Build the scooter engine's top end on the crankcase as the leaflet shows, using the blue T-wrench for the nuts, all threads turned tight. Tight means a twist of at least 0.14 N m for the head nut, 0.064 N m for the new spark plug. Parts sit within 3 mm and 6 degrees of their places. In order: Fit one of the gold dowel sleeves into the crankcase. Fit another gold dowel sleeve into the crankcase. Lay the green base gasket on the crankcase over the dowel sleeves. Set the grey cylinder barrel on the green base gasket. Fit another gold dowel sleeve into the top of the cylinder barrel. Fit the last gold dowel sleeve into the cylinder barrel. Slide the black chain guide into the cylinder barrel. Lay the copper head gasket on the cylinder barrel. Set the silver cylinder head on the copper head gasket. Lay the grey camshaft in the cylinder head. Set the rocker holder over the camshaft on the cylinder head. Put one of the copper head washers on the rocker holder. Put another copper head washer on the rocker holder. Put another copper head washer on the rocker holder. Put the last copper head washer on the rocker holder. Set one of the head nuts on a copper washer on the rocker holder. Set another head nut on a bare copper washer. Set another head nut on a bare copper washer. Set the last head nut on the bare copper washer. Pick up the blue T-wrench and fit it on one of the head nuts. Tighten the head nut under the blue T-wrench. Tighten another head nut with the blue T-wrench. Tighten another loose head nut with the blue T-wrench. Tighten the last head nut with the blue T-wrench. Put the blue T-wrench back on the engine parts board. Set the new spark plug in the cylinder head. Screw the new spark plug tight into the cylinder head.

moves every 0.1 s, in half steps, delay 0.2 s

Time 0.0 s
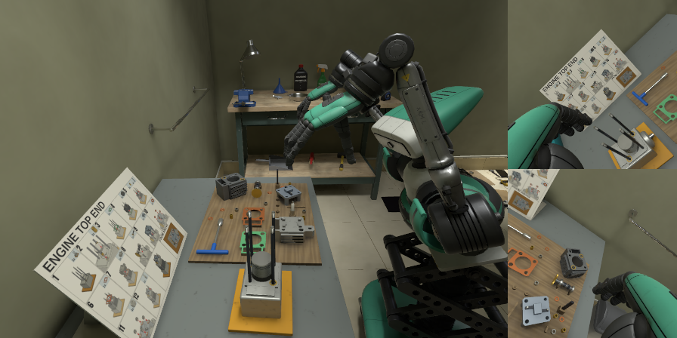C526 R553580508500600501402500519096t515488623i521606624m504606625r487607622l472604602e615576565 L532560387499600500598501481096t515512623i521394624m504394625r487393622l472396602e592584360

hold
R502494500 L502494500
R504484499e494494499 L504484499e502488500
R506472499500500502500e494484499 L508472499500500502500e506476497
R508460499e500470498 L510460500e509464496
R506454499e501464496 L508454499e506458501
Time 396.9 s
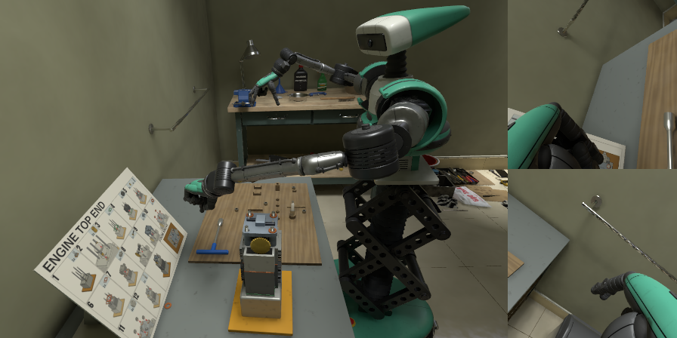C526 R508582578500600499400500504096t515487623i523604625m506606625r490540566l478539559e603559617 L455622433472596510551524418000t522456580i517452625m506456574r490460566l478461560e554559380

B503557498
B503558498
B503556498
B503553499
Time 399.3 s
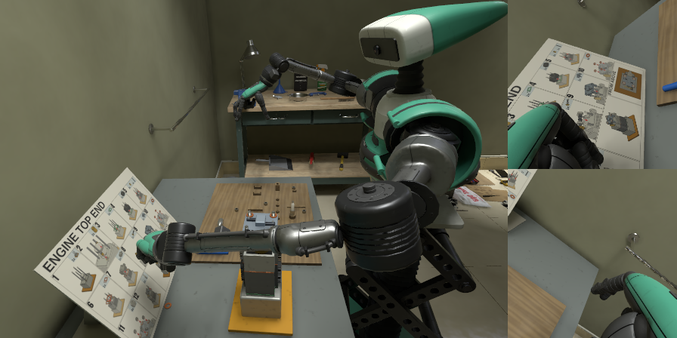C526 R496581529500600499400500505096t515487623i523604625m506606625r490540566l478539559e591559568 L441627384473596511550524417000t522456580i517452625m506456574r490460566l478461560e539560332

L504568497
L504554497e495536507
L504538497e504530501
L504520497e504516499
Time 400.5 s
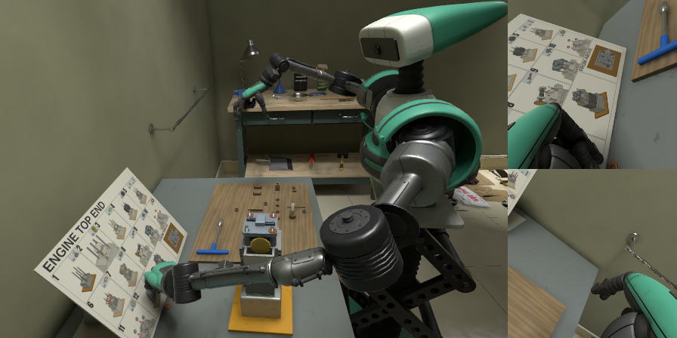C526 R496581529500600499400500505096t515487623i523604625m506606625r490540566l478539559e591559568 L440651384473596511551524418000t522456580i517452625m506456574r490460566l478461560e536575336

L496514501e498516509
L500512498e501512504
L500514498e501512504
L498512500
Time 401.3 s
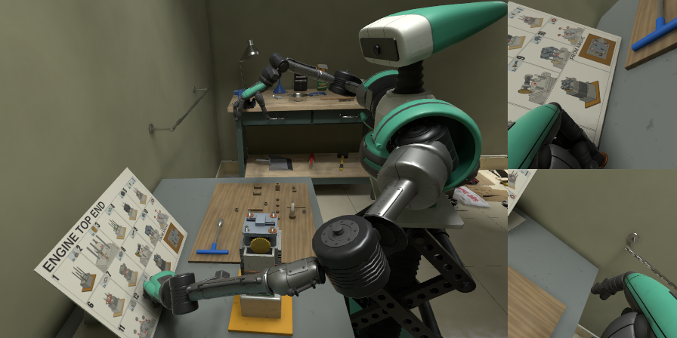C526 R496581529500600499400500505096t515487623i523604625m506606625r490540566l478539559e591559568 L438656384473596510551524417000t522456580i517452625m506456574r490460566l478461560e535580339

hold
L507502497
L515502493
L522502490
L528502489
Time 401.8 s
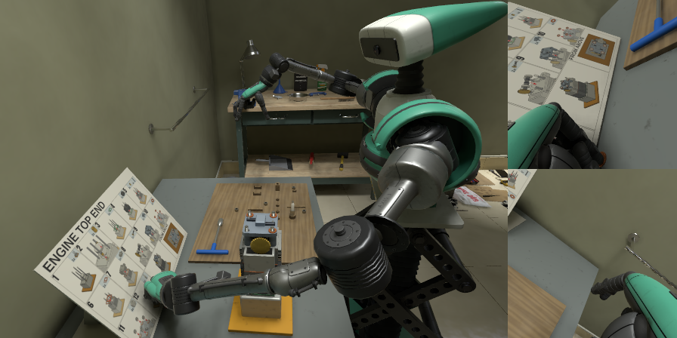C526 R495581529500600499400500505096t515487623i523604625m506606625r490540566l478539559e591559568 L439656383473596510551523417000t522456580i517451625m506456574r490460566l478461560e536580338

L532502488
L532502488i500502499
L530500488
L530500488
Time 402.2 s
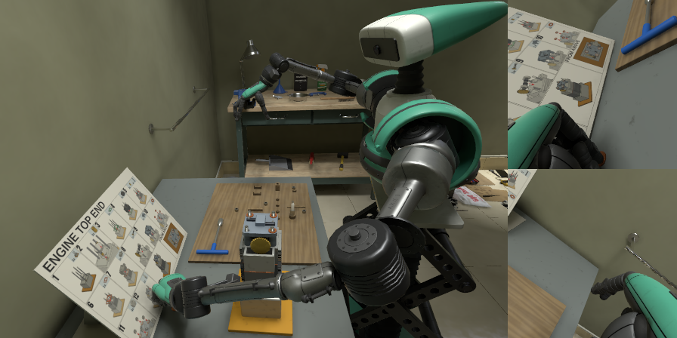C526 R496581529500600499400500505096t515487623i523604625m506606625r490540566l478539559e591559568 L446656381473596510551524417000t522456580i517451625m506456574r490460566l478461560e541578333

L530502488i500502499
L528498489i500501500
L517488493
L506476499i500502500
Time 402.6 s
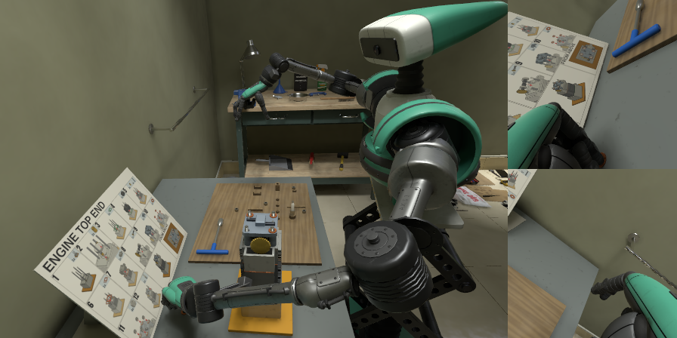C526 R496581529500600499400500505096t515487623i523604625m506606625r490540566l478539559e591559568 L451656379473596510551523417000t522456580i517453624m506456574r490460566l478461560e544577330

L500464500i500499500
L498460500
L500462500
L500468500
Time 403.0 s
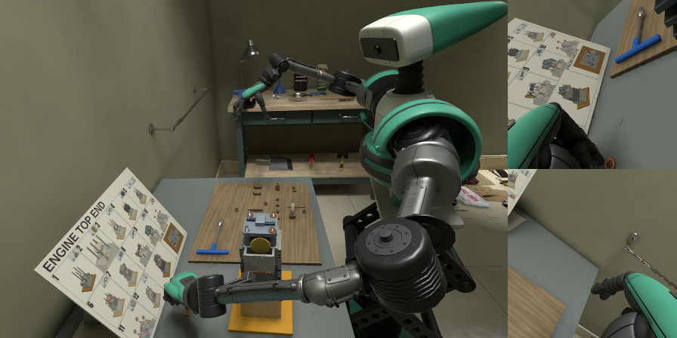C526 R495581529500600499400500505096t515487623i523604625m506606625r490540566l478539559e591559568 L453650378473596510551523417000t522456580i517453624m506456574r490460566l478461560e547573327

L500482502
L500494500
hold
hold
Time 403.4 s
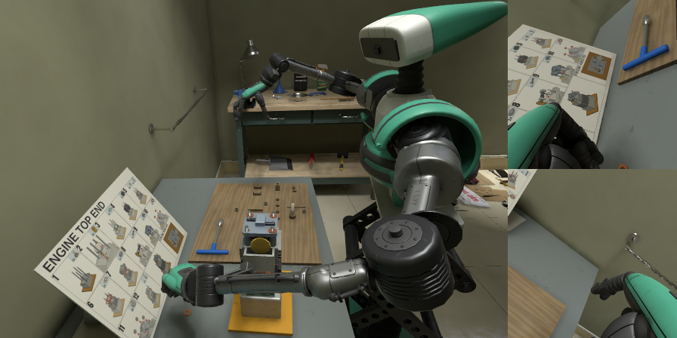C526 R496581529500600499400500505096t515487623i523604625m506606625r490540566l478539559e591559568 L453645378473596510551523417000t522456580i517452624m506456574r490460566l478461560e548571326

Li500502500
Lt499500507i499493502
Lt498508529i498476505
Lt495532542i497456502
Lt495551532i499458498
Lt496544513i500467495l501500500
Lt499523501
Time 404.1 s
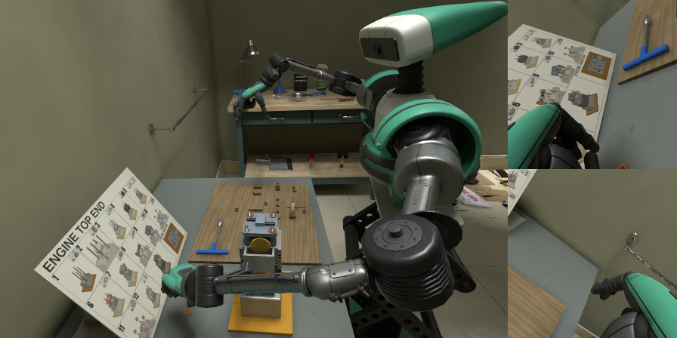C526 R496581529500600499400500505096t515487623i523604625m506606625r490540566l478539559e591559568 L453646378473596510551523417022t518475619i515420629m506456574r490460566l478461560e548571326

Lt499510498
Lt500505499
hold
L500500500t500495501i500503501
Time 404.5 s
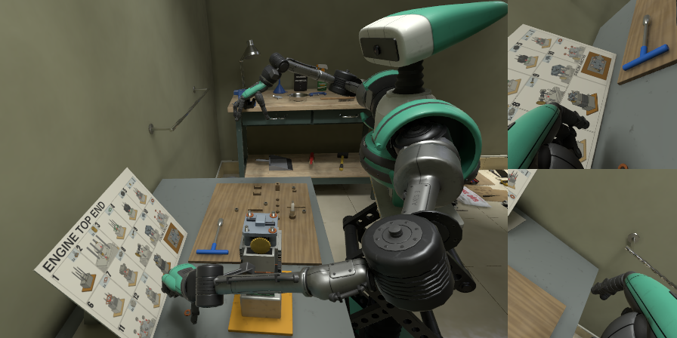C526 R496581529500600499400500505096t515487623i523604625m506606625r490540566l478539559e591559568 L453646378473596510551523417069t515510624i515395624m506456574r490460566l479461560e548571326

L500504500499498494500i500505501
L500508498498496488500t500492501i500507501
L500512498495492483500t500489500i500510500
L500516498492490477500i500513495e474492515
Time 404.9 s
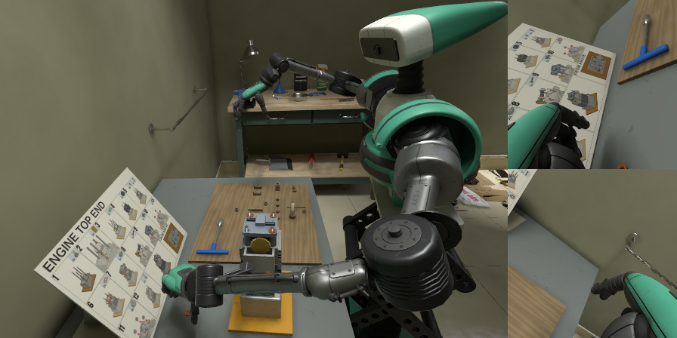C526 R496581529500600499400500505096t515487623i523604625m506606625r490540566l478539559e591559568 L453646378475596510552522418066t515508624i515398625m506456574r490460566l479461560e548571327

L499518496491490475500i500513490
L499516494491490475500t500498497i501512484
L501516494494492479500t500494492i501510488
L500510498495494487500t500488483i501510493
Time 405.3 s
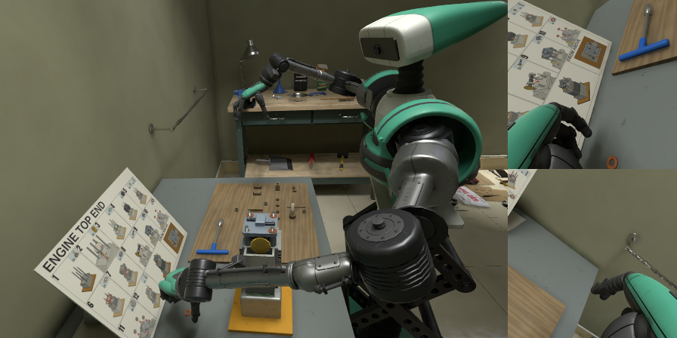C526 R496581529500600499400500505096t515487623i523604625m506606625r490540566l478539559e591559568 L453650377492600503561508421045t515497624i515417617m506456574r490460566l479461560e542571330

L500504500t500490485i501509498
L500500500500500498500t501490491i501505500
Lt501491497i500503500
Lt500499499i500502499
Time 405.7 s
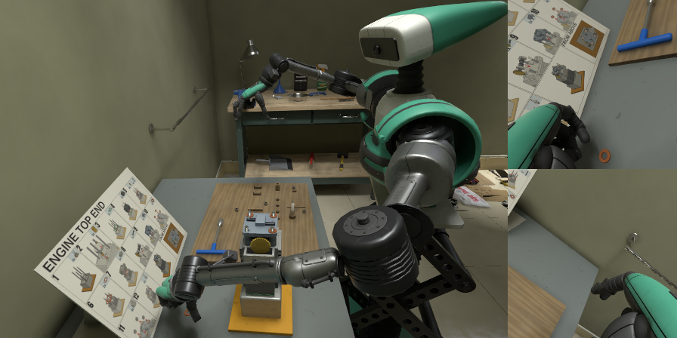C526 R495581529500600499400500505096t515487623i523604625m506606625r490540566l478539559e591559568 L453652376500600501564500423026t516484608i517430608m506456574r490460566l479461560e540571332

Lt500500499i501505499m500500498r500499498l500500498
Lt500498500i500501500m500500501r500499500l501500500
Li500499501m500500501l500500501
L500502500t501496500r500500501l500500501
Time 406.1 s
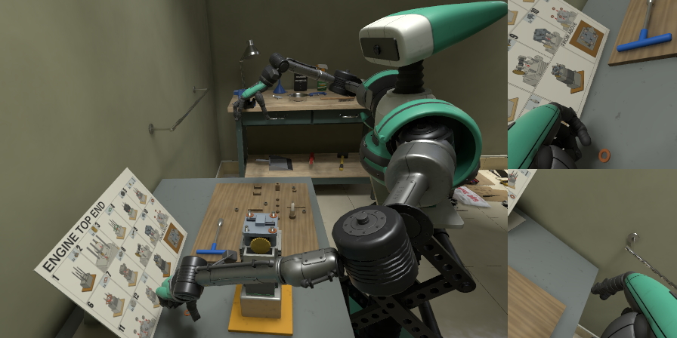C526 R496581529500600499400500505096t515487623i523604625m506606625r490540566l478539559e591559568 L453652376501600501564500423020t516480606i517433607m506456574r490460566l479461559e540571332

L495514507498500500500t500499499i500502499m500500499r500500499
L490526514t501498500i499500500m500500499r500501500
L492532512i500499500m500500501
L495530505m500500501
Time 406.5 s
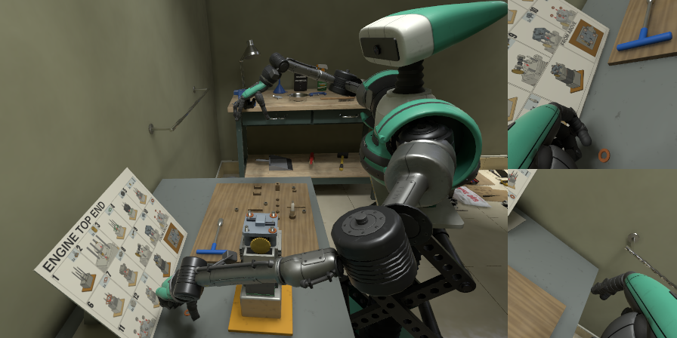C526 R496581529500600499400500505096t515487623i523604625m506606625r490540566l478539559e591559568 L453654377501600500564500423016t517476606i517433607m506456574r490459566l479461560e538572334

L500526502
L500518500
L500510500
hold
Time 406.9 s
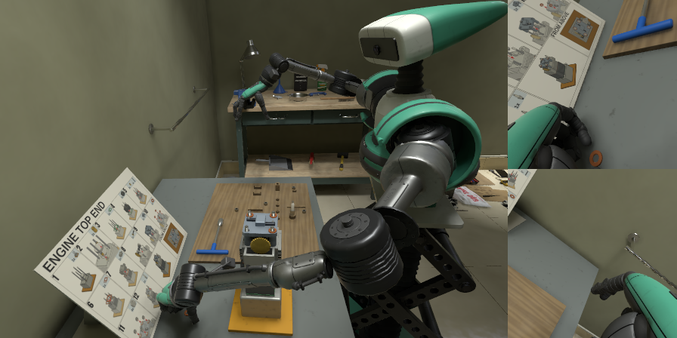C526 R495581529500600499400500505096t515487623i523604625m506606625r490540566l478539559e591559568 L452660378501600500564499423015t517474607i517432608m506456575r490460566l479461560e537575336

hold
Lt500497500i500502501
Lt500495500i500504501
Li500504501
Li500505501
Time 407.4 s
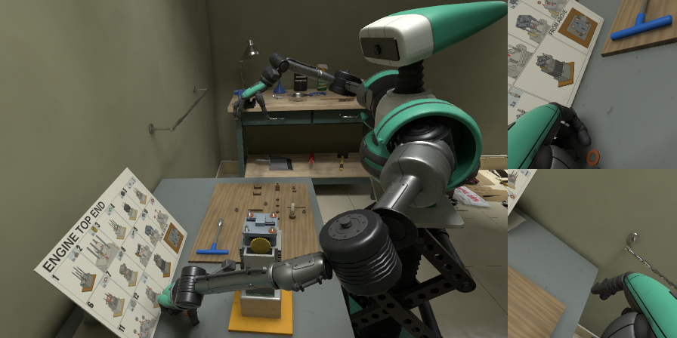C526 R496581529500600499400500505096t515487623i523604625m506606625r490540566l478539559e591559568 L452661379500600500564500423013t518473607i518433607m506456575r490460566l479461560e536575336

Lt500498500i501505501
Li501505500
Lt500498500i501505500
Li499500500
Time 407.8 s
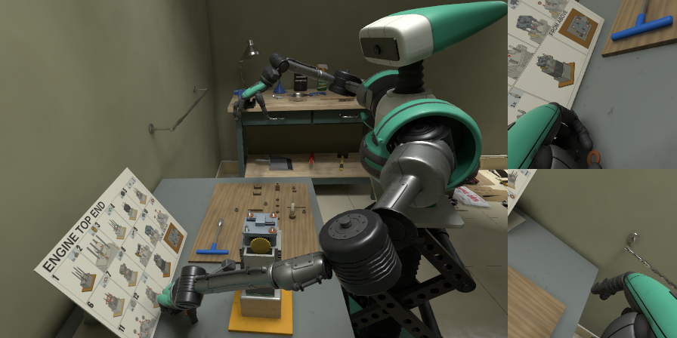C526 R496581529500600499400500505096t515487623i523604625m506606625r490540566l478539559e591559568 L452661379500600500564500423006t517468607i518439608m506457575r490460566l479461560e536575336

Lt500499498i500502499m500500499r500500499
Lt501496497i501505497m500500497r500500497l500500497
L502502498t501494497i501507497l501500497
Lm500500497r500500497
